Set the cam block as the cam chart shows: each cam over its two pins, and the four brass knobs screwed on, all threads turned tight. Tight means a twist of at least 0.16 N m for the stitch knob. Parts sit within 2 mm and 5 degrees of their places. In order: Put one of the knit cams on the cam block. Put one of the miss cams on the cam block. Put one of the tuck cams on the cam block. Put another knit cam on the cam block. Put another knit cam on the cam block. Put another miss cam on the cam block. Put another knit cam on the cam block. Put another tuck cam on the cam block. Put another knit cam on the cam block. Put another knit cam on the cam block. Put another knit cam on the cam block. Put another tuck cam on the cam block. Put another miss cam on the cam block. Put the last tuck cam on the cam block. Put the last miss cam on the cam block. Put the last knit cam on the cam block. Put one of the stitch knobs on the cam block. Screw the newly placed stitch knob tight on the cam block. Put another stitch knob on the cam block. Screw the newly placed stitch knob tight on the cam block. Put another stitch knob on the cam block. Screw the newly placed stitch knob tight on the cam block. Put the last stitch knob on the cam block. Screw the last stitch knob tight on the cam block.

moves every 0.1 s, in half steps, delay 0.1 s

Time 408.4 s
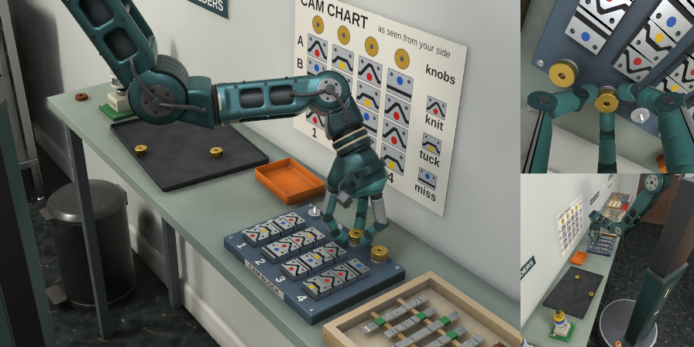C530 R539669493503600500441502581024t500480652i516509652m482511653e461607502

R498500501502556495500t500508495i489494493m513492492
R500500500505580493500
R500498500507600492500
R500498500509612491500t500508497i489494495m513492494
R499498498511618490500t500510496i488493493m515491492
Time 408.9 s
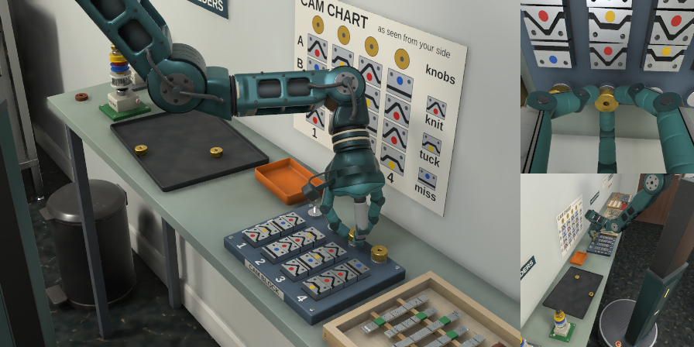C530 R539670493510600500511499599021t500481651i515509651m483510652e470602504

R499498498512618492500t500511495i486492492m517490491
R501498497513618496500t500511495i485491492m518490490
R501498497516620497500
R501498497519620498500
R500498496519620498500
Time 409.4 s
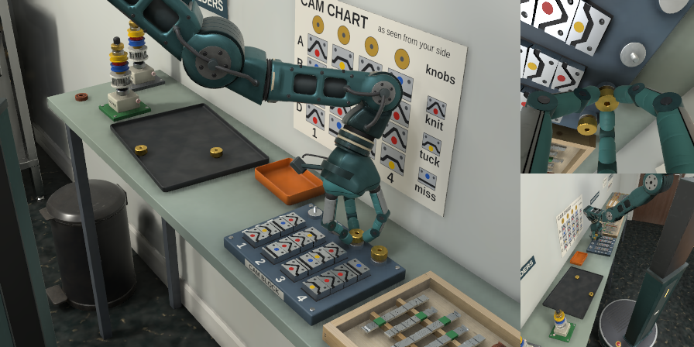C530 R539669493514599499593487536020t500482651i515509651m483510652e484590500

R500498496517620499500
R498500496517620499500i483491490
R498500496519620498500
R498500496519622498500
R498500496517622499500
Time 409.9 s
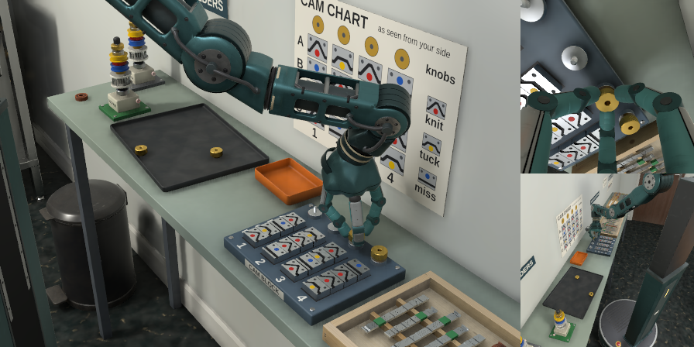C530 R540669493513599498565490425020t500482651i516509652m484509651e482592491

R498500496518620500500
R498500496517620503500
R498500496513620505500
R498500496512622506500m516492492
R497500499510622506500
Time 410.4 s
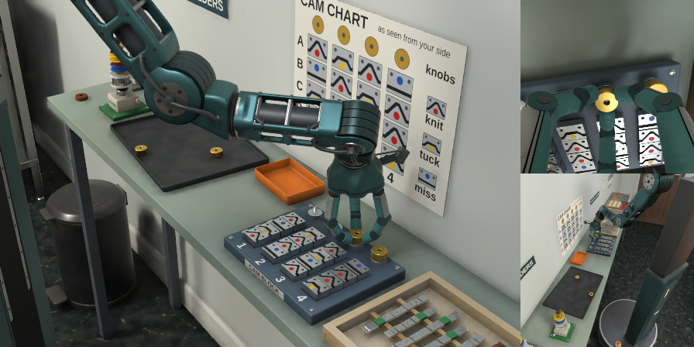C530 R540670493506600499472500404020t500481651i515509651m484509651e467604490

R497500499507622505500
R497500499504620505500
R497500499502614504500
R497500499501606502500
R498498501499576498500
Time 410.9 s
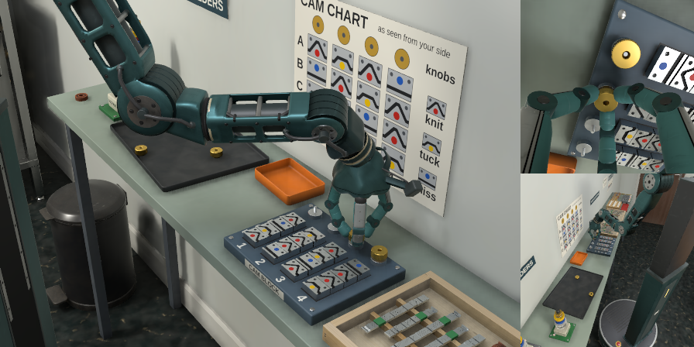C530 R540670493499600500403499477020t500481651i515508651m484509652e457609496

R500498500499536498500
hold
R500498500499500498500
Rt500507497i491494495m511495495
R500498500499498498500t500504499i495497498m505497498
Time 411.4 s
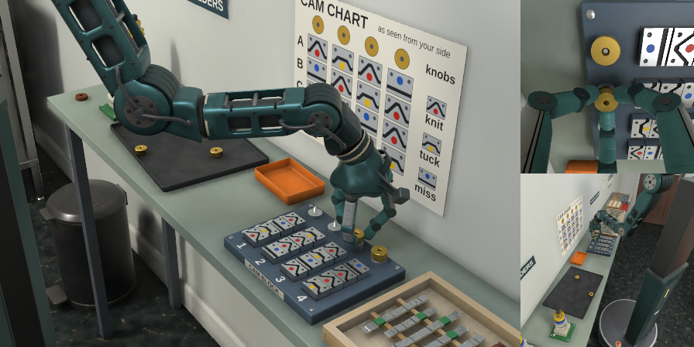C530 R540670493500600500400500492020t500481651i515509651m484509652e456610497

R498498501500494500500t500500499i499500500m501500500
R498496501500478500500t500499500i501500500m499500500
R500496500499458498500t500499500m499501500
R499494498499434498500t500498499i501501499m498501499
R497496499498410496500t500498499i502501499m497501499
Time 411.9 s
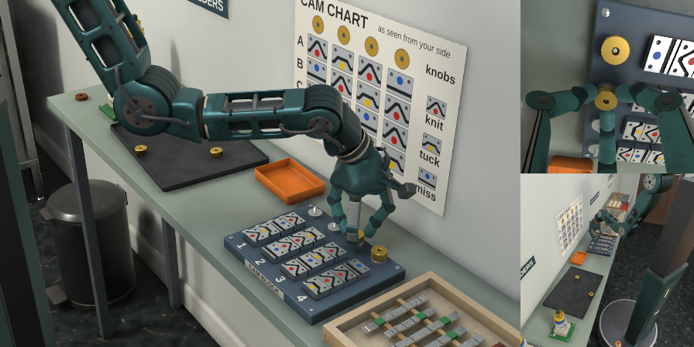C530 R539669493501600500411500455026t500477651i517510651m482511652e457609495

R498498501497394495500t500498500m498501500
R500498500496386491500t500499500
R501498497495384489500i501501500m499501500
R502500499493384490500t500501500
R500500500489386492500t500500501i502501501
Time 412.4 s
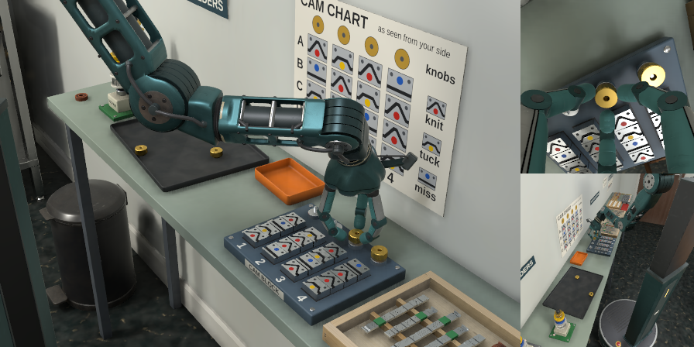C530 R539668493509600499484501401029t500476651i519511651m480512652e467603490

R500500500488386493500t500499501i503502501m498501501
R500500500487384495500t500498501
R500498500486384498500i502501501
R501498502484386499500
R501500502483388501500
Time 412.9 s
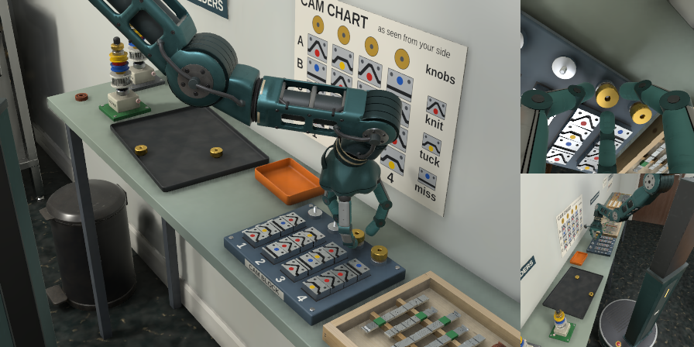C530 R539668493514599499578488438034t500475652i522513652m478513652e481593491

R501500502483386501500
R501498502483386501500
R501498502483386501500
R501500502483386501500
R498500501483386501500
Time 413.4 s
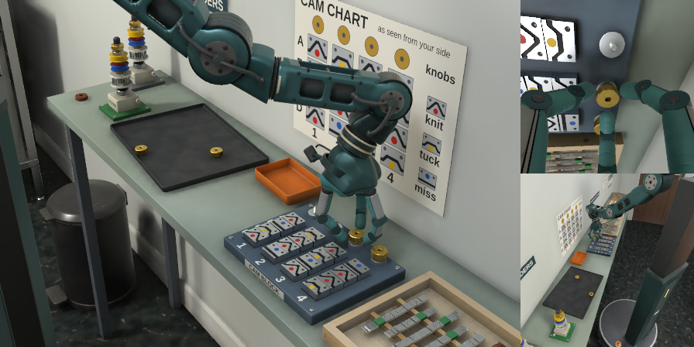C530 R540668493514599499591487539034t500475652i522513652m478513652e484591500

R498500501484386503500
R500500500485386505500
R500500500486386507500
R500502500488384508500
R500502500491384509500
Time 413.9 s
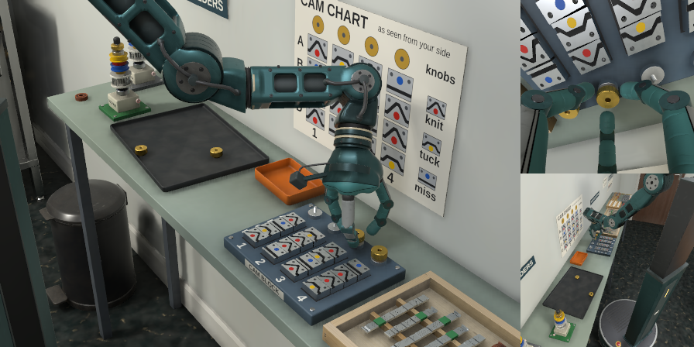C530 R540668493509600500511499599034t500475652i522513652m478513652e471602504

R499504498491386509500
R499506498493386508500
R500506500495410507500
R500502500496456502500
R500502500500488500500
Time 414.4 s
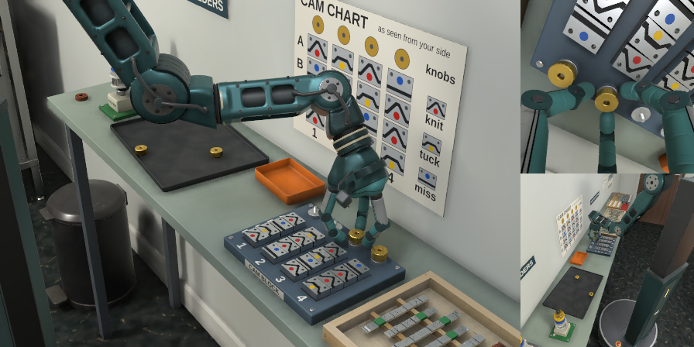C530 R540669493503600499434502575034t500475652i522513652m478513652e461608502

hold
hold
R499498498500506500500t500506500i495497500m505497500
R499498498500510500500t500511500i490494500m510494500
R500498500501518497500t500504499i495497498m505497498
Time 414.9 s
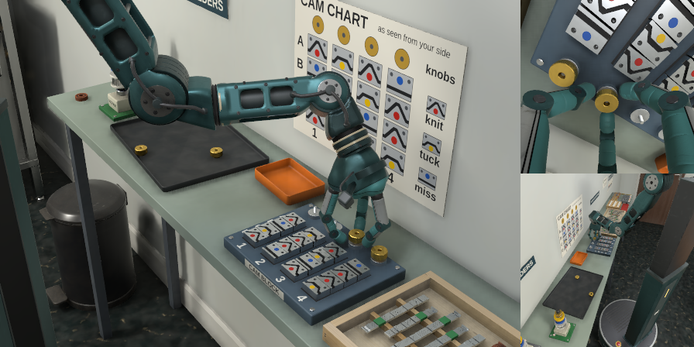C530 R540669493503600500437502578023t500481653i517510653m482510653e461608502

R500500500501532497500t500507496i490494494m511494494
R500502500503556496500t500508495i489494493m513492492
R500500500504580494500i491495495m512493494
R500498500506600490500
R500498500508612489500t500509496i490494495m513492493
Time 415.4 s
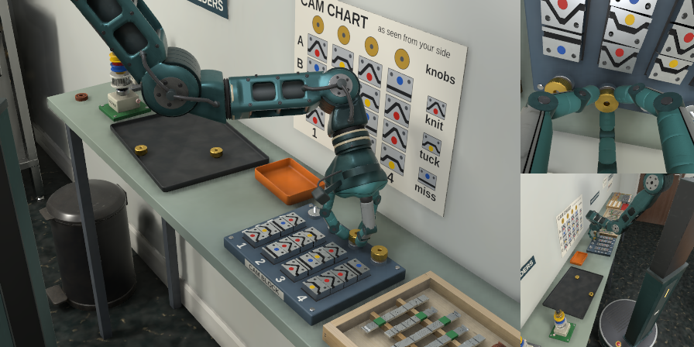C530 R539670493508600500489501599021t500481651i515509651m483510652e468604504

R499498498511618490500t500510495i488493494m515491492
R501498497514620493500t500512494i486492492m517490490
R501498497515620495500
R501498497516620497500t500511495
R501498497517620499500m517489490
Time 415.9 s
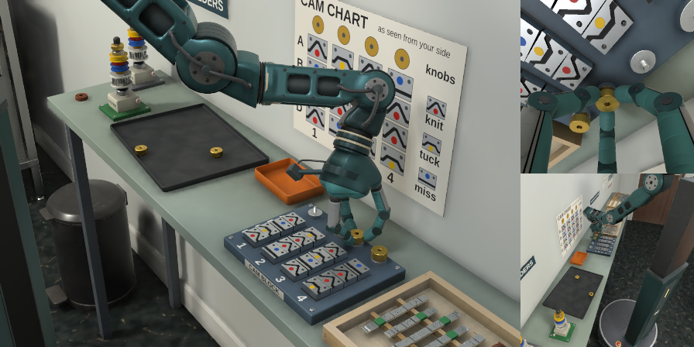C530 R539670493514599499588488545020t500483651i515509651m483510652e482592502

R501498497517620499500
R500498496519620498500
R500498496519620498500
R500498496519620498500
R500500496519620498500
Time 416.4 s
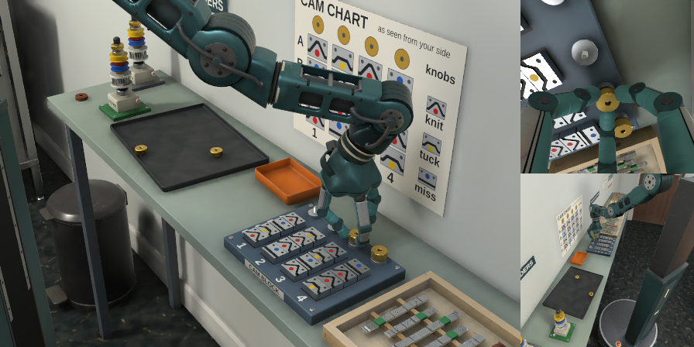C530 R540670493513599498580488441020t500482651i516509651m484509651e484590493

R500500496519620498500i484491491m515490491
R500498496518620500500
R500498496515622504500
R500500496513622505500
R499500498512622506500
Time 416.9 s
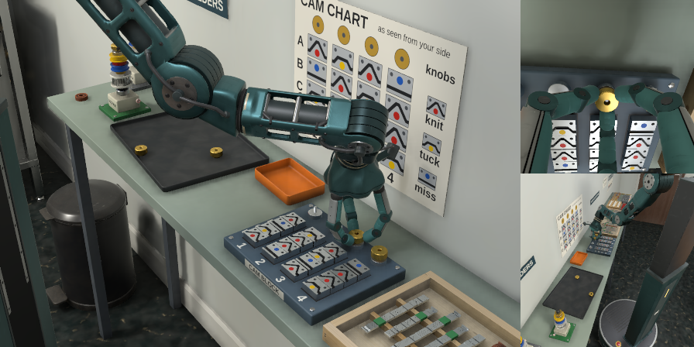C530 R540670493508600498494499400020t500481651i516509651m484509651e470602490

R499500498510622506500
R499500498507622505500
R499500498504620505500i486491492m514491492
R499500498502614504500t500513494i487491492m514490492
R499500498501606502500i487491492m514490492
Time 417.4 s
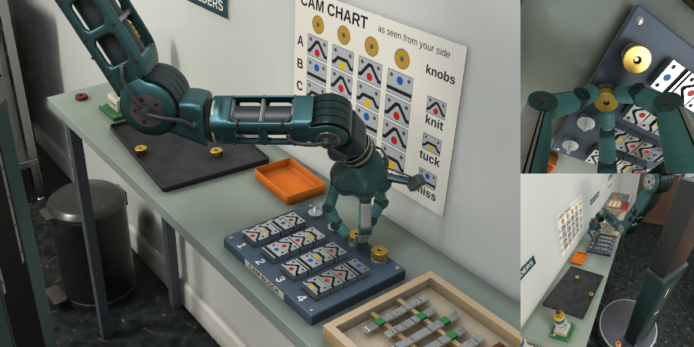C530 R540670493499600500409499459020t500481651i515509651m484509651e459608495

R499498498499576498500i487491493m514490492
R500498500498536496500i487491492m514490491
Ri487491492m515489491
Ri487490492m515489491
Rt500508496i493494496m508493495
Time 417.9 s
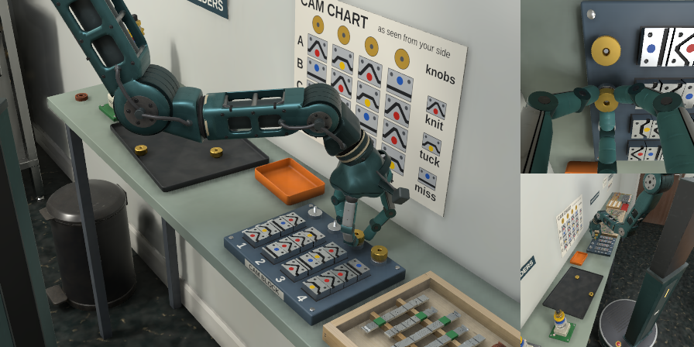C530 R540670493500600500400500492020t500481651i515509651m484509651e456610497

R499498498500498500500t500504498i497497498m504496498
R499496498500494500500t500499500i499500500m501500500
R499496498500478500500i501500500m499500500
R500494500500460500500t500499500i501501500m499501500
R499494498499434498500t500498500i502501500m499501500
R497496499500408496500t500498500i503501500m498501500
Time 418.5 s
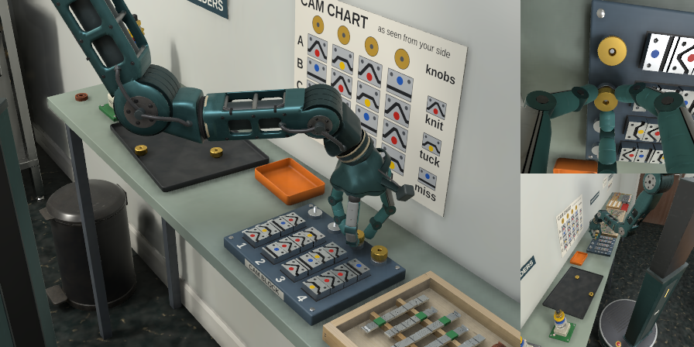C530 R540669493500600500404500471025t500479652i517510651m482511652e458609495

R498498501499394494500t500498499m498501499
R500498500496392491500
R502500499494392492500
R502500499491390491500t500499501i502501501m499501501
R500498500491390491500t500499501i502501501m498501501
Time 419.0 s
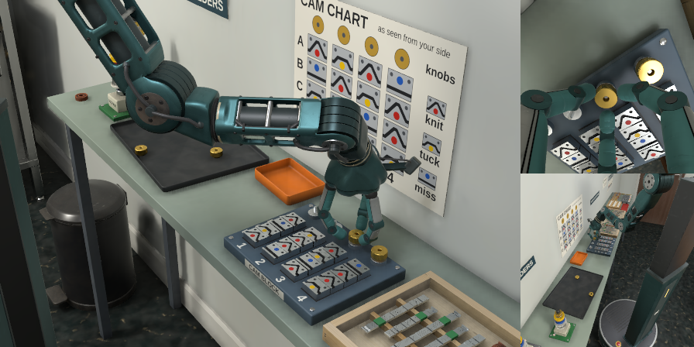C530 R540669493509600499480500402030t500476651i519511652m480512651e467604490

R499500498490390494500t500499501i503501501
R500500500487390495500
R501500502485392496500t500499500
R501498502486392498500
R500498500485392501500
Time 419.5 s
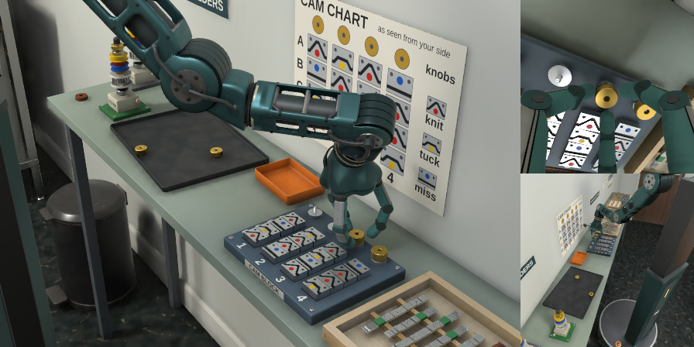C530 R539669493514599499565490424034t500475652i522512652m478513652e480594491

R501500502486392502500
R501500502486392502500
R501498502485392501500
R498500501483392501500
R498500501483392501500
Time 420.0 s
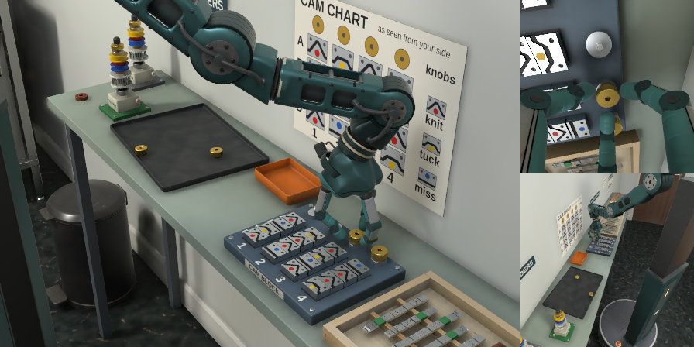C530 R540669493514599500596487525034t500474652i522513652m478513652e485589499

R498500501485392501500
R500500500485392501500
R500502500484390503500
R500504500486390507500
R500508500488392508500
